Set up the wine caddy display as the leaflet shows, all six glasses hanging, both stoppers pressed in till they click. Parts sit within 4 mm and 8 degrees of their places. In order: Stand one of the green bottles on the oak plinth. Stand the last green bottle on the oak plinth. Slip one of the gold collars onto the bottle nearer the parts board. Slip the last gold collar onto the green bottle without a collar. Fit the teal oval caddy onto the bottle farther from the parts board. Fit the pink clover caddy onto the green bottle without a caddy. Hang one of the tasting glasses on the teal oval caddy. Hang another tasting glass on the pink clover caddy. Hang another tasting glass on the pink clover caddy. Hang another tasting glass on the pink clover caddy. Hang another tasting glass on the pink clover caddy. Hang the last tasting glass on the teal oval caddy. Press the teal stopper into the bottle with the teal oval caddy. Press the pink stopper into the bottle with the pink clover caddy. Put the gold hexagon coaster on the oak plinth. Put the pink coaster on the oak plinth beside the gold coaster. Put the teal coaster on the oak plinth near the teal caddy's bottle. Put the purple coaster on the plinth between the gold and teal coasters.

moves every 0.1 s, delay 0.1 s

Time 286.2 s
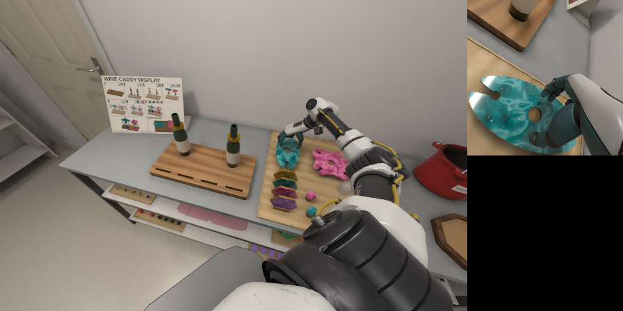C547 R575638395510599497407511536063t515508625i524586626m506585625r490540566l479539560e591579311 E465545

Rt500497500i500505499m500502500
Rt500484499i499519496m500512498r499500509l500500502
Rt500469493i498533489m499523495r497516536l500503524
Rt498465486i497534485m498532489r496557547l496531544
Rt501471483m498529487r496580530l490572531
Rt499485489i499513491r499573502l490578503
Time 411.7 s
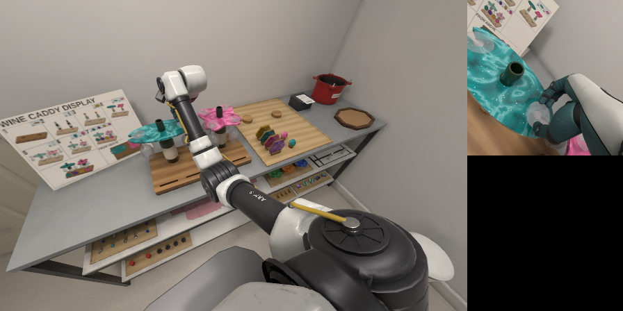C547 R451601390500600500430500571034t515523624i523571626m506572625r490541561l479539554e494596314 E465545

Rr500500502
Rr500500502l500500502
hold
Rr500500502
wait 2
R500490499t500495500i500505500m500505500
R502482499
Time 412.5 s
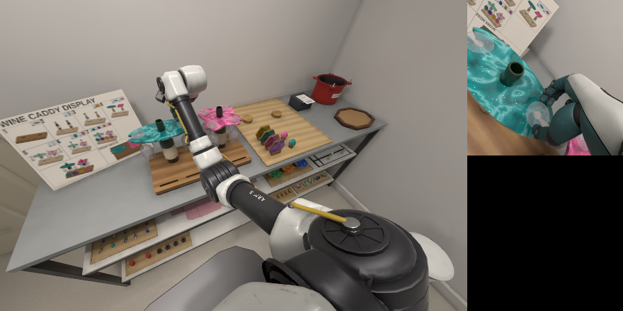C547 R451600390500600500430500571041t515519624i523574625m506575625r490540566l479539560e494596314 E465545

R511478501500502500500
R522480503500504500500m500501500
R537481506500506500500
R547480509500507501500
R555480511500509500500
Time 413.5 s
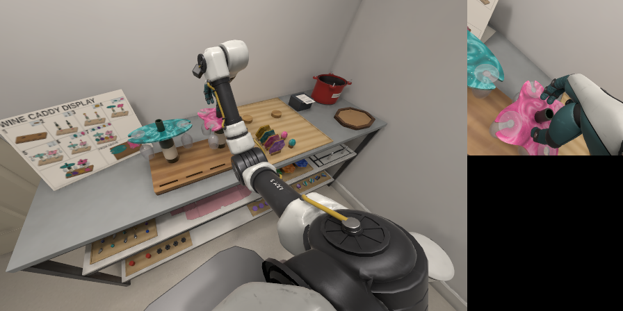C547 R490585398499600500451500587050t515514624i523579625m506580626r490540566l479539560e522594327 E465545

R558508509500515500500
R559512508500513499500
R558514507500510499500
R556515507500509500500
R556517507500508500500
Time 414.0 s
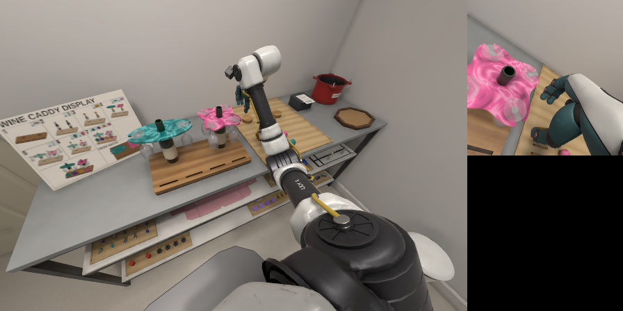C547 R516590402500600500471500596050t515514624i523579625m506580626r490540566l479539560e545597327 E465545

R556520506500509500500
R554523505500510500500
R552526505501512500500
R550529505501514500500
R549532504500516500500
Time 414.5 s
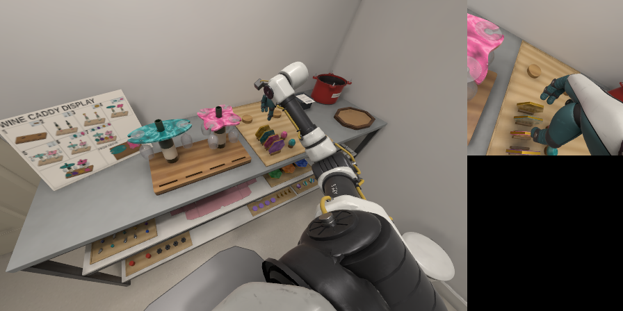C547 R543601406500600500487500599050t515514624i523579625m506580626r490540566l479539560e578590317 E465545

R548535503500518500500
R546536503500519500500
R544537503501519500500
R542537503501519500500
R538533502500517500500
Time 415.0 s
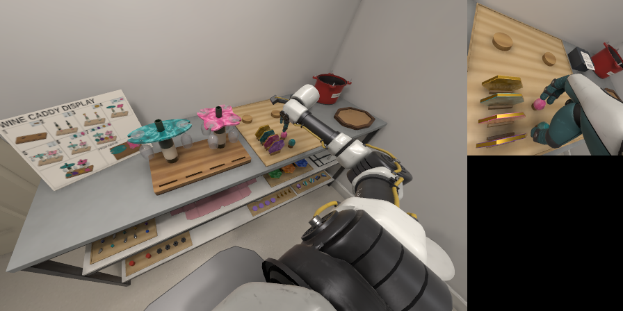C547 R569621408499600500521500598050t515514624i523579625m506580626r490540566l479539560e593582308 E465545

R533529501500515500500
R526522501500512499500
R519516500500510499500
R510509499
hold
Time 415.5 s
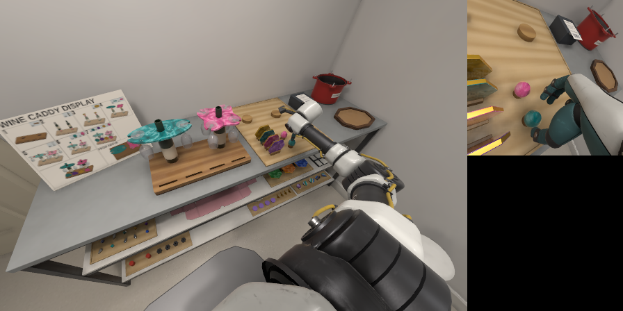C547 R582633410499600500541500591050t515514624i523579625m506580626r490540566l479539560e591588307 E465545

hold
hold
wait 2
R499497500
hold
hold
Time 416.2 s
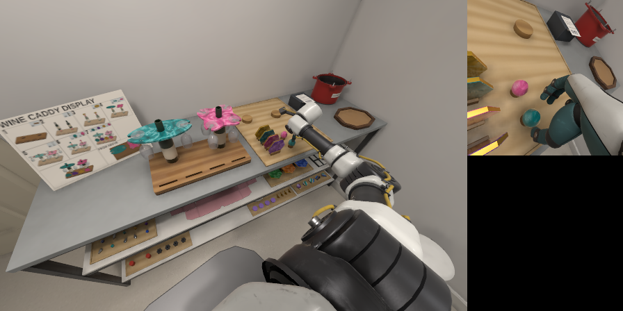C547 R583634410500600500542500591050t515514624i523579625m506580626r490540566l479539560e590589307 E465545

hold
R500505497
R501513497500501499500
R501518497
R500518498
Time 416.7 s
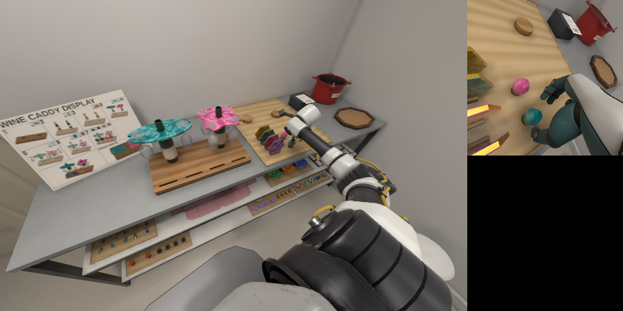C547 R584638409500600500543500590050t515514624i523579625m506580626r490540566l479539560e589591307 E465545

R500515498
R500511499
R500505499
hold
hold
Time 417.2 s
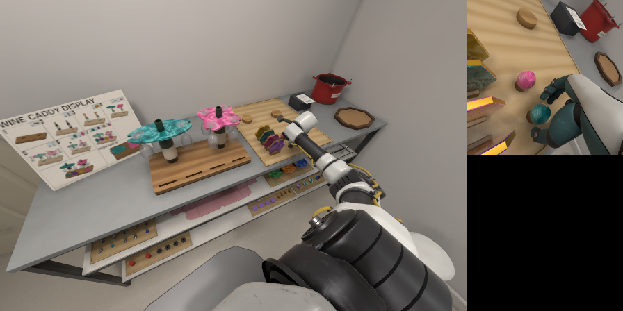C547 R584644409500600500543500590050t515514624i523579625m506580626r490540566l479539560e586596306 E465545

hold
Rt500506500i500495500m500494500
Rt500513500i500488500m500488500
Rm500488500
Rt500511500i500489500m500488500
Rt500499500i500501500m500499500
Rt501508498i500497499m500497498r500500499l500500499
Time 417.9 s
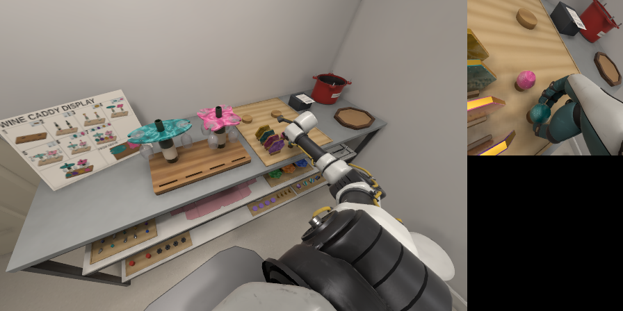C547 R584644409500600500543500590031t514523625i524569626m506568626r490540566l479539560e586596306 E465545

Rt502518495i499494498m500493496r500500497l501500497
Rt502517495m500493497
Rt502517496i499491498m500491497r500500497l501501497
R499498499t501516496r500500497l501501497
hold
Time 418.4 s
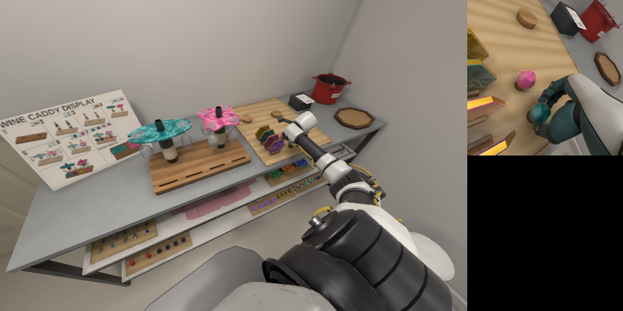C547 R584644409500600500543500590029t515525624i524569625m506568625r490540563l479539557e586596306 E465545

Rr500500497l500500498
hold
Rr500501497l500500498
R499494499
R499486499
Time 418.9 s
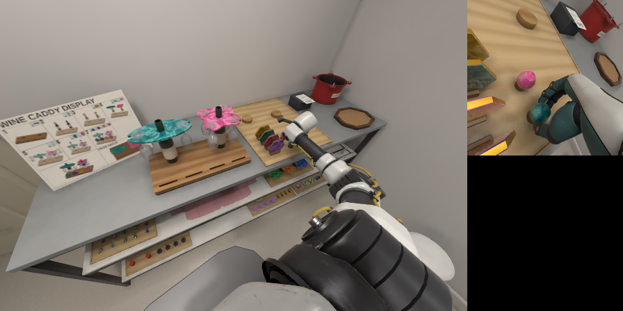C547 R584644409500600500543500590029t515525624i524569625m506568625r490541558l479540553e586596306 E465545

R498477498r499501498l500501499
R495471498
R487466497500499500500
R477461496500498500500t502516496r500501499l500501499
R467457495500496500500
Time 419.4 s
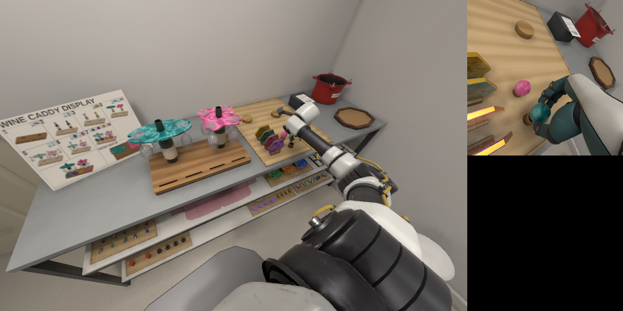C547 R580632409500600500542500591029t515525624i524569625m506568625r490542556l478541552e589590307 E465545

R460458495500494500500
R456460496500491500500t502518495i498490498m500491497
R454464496500488500500t502521494i498489497m500490496r500501500
R452465496500485500500t502522494m500489496
R450467496500483501500
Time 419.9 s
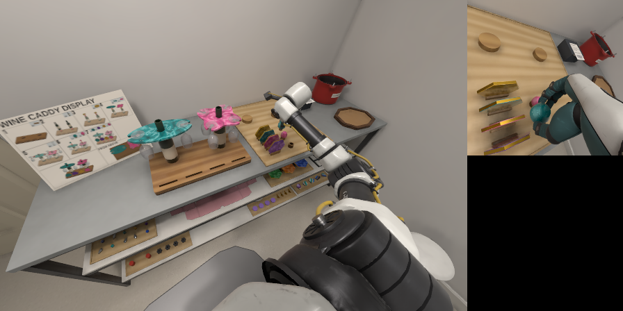C547 R558612407501600501526499597028t515525624i524569625m507568625r490543556l478542551e581592313 E465545

R450468496500483500500
R450469496500483500500
R448469496500482500500
R448470496500481500500
R449471496500481500500
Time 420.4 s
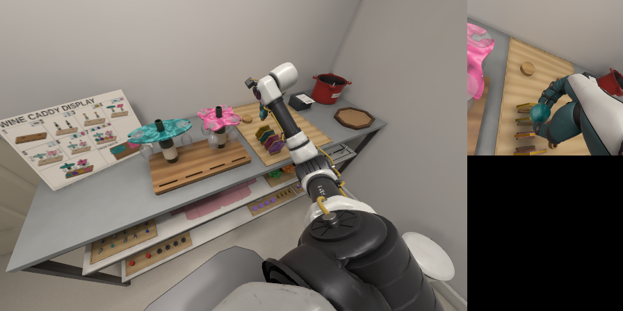C547 R533597406500600501495499600028t515525624i524568625m507568625r490543556l478542551e559597323 E465545

R449472495500481500500
R448472495500482500500
R448473494500482500500
R447474493500483500500
R446476493500484500500
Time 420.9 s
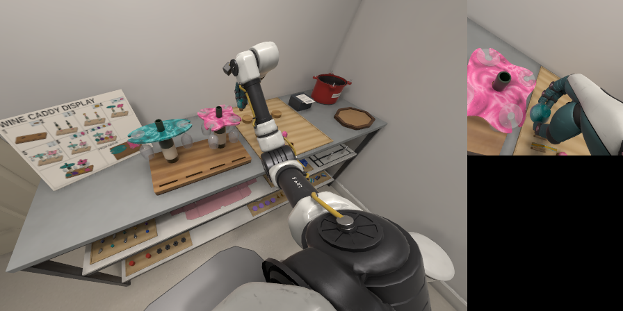C547 R510586405500600500467500594028t515525624i524568625m507568625r490543556l478542551e538594328 E465545

R445479491500485501500
R445483489500486501500
R446490486500489500500
R444495483500491500500
R445499481501493500500
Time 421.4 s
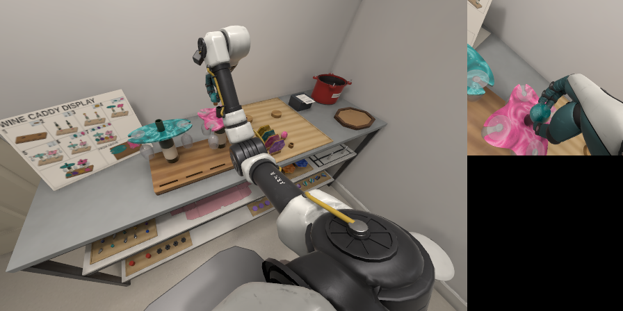C547 R480578399500600500445500584028t515525624i524568625m507568625r490543556l478542551e509587328 E465545

R445501479501494500500
R446503478500494500500
R445503477500494500500
R446502477500494500500
R448503477500494500500
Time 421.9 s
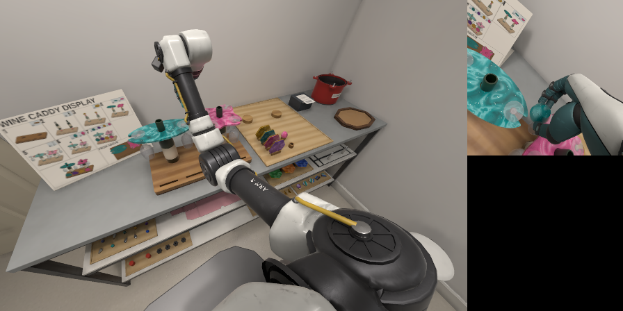C547 R455580391500600500437500578028t515525624i524568625m507568625r490543556l478542551e494586320 E465545

R453503479500494501500
R458503481500494501500
R465501484501496500500
R472500487501497500500m499490497
R482499491
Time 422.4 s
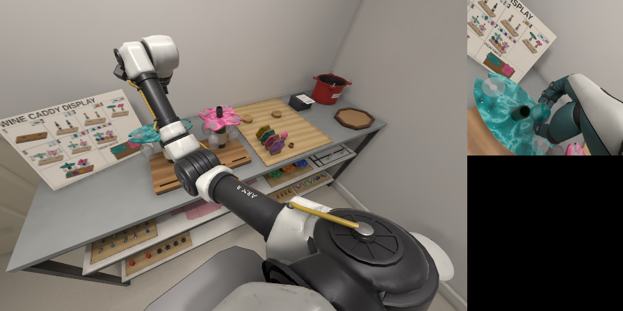C547 R434582382500600500431500572028t515525624i524568625m507568625r490543556l478542551e481583311 E465545

R491499495
R498499498
R500499499500499500500
hold
R500498498t502523493i499488497
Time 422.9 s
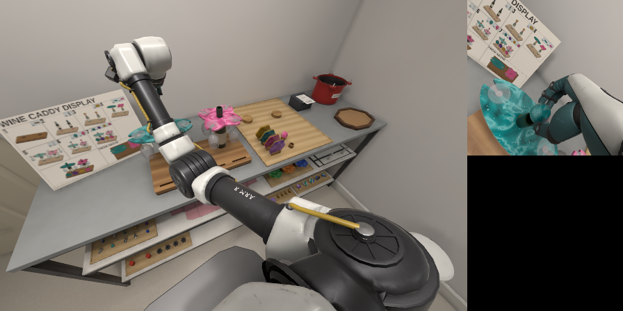C547 R431582381500600501429499571028t515525624i524568625m506567625r490543556l478542551e478582310 E465545

hold
R501500498
R502503498
R502504498
R502504498
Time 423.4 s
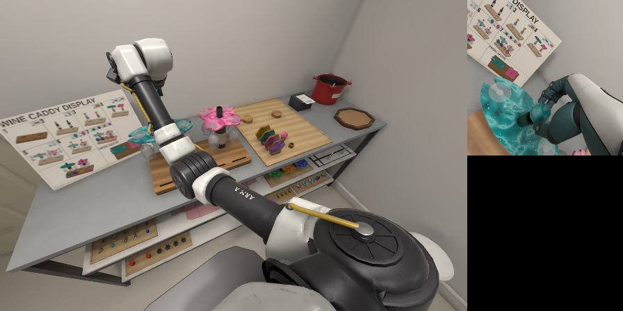C547 R431584381500600500429500571028t515525624i524568625m506568625r490543556l478542551e479582310 E465545

R501504498
R500505498500500499500
R500505499
R500504499
R500504499
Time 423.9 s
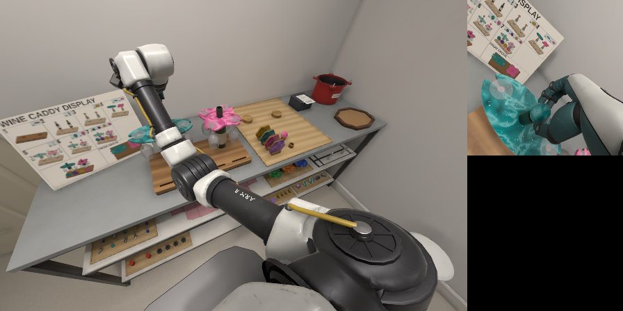C547 R432587381501600500429500571028t515525624i524568625m506568625r490543556l478542551e479585309 E465545

R500504498
R500505498
R499505498
R499503498
R500501498
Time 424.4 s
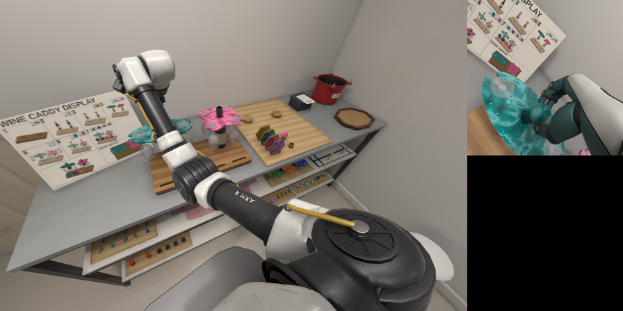C547 R432590381500600500429500571028t515525624i524568625m506568626r490543556l478542551e480586308 E465545

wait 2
Rt502526492i498486496m500488496
R500502499t503536486i497481494m500483493
R500504499t504537484i497480493m500482492
R500506498t504538484i497479493m499481492
R500509498
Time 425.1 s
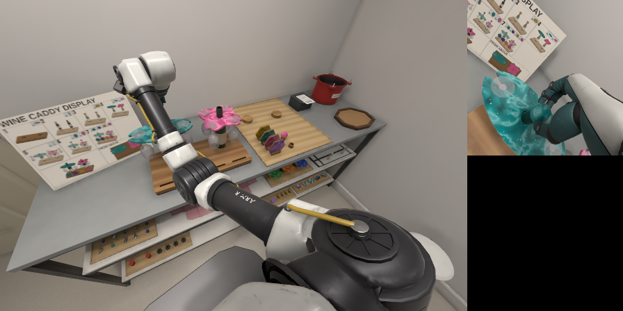C547 R432590381500600501429499571027t515526624i524568625m507567625r490543556l478542551e480587308 E465545

R499511499
R499513499
R500515499
R500518499
R499519499498500499500
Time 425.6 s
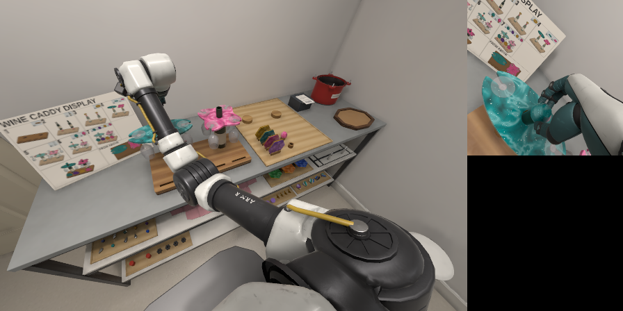C547 R431591382499600502430498571027t514526624i524568625m505567625r490543556l478542551e480588309 E465545

R499521499
R499500500499500499500
hold
hold
Rt505538484i497480494m500480492
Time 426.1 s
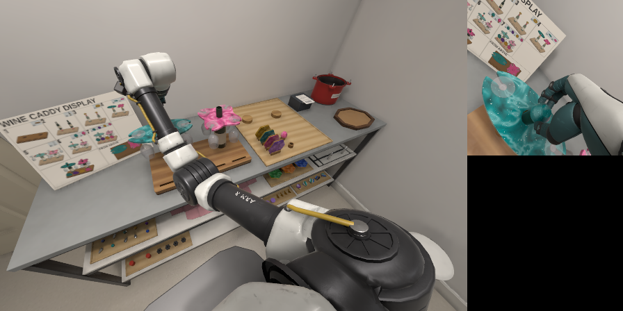C547 R431590382499600501430499571027t514526624i524568625m505567625r490543556l478542551e480587308 E465545

hold
hold
R500500498499500499500
R500499498
R499498499
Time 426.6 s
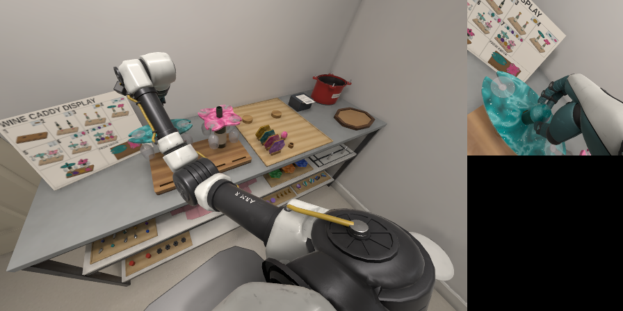C547 R432590381500600501430499571027t514526624i525568625m506567625r490543556l478542551e480587308 E465545

R500496498
hold
R500497498
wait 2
Rt502521494i498490497m500490496
Rt501500500i500499500m500499500
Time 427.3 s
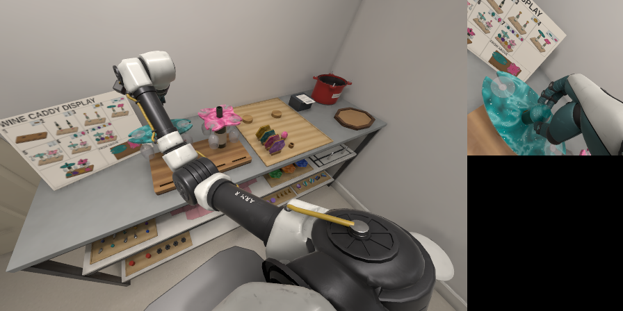C547 R432590381500600500430500571027t514525624i525568625m506567626r490543556l478542551e480587308 E465545

Rt500498500i500502500m500502500
Rt500497500i500504500m500504500
Rt500491499i500510499m500510499r500499502l500499501
Rt501488499i499512499m500512499r500500504l501497503
Rt501492500i499507500m500508500r500499504l501498505
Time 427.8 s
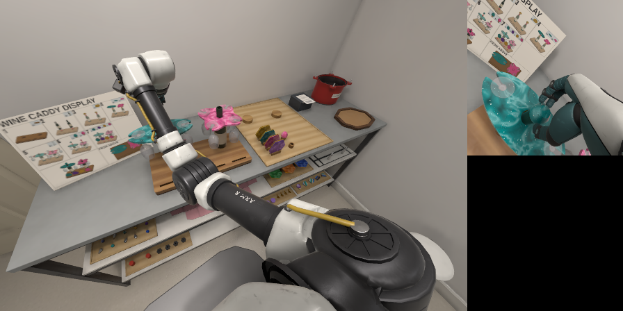C547 R432589381500600500430500571042t514518624i525575625m506574625r490543557l478541552e480587308 E465545

Rt501498500m501503500r500497504
Rr500497504l500500502
Ri500499500r500499504l500500502
Rr500501503
Rt500501501r500500502l500500502
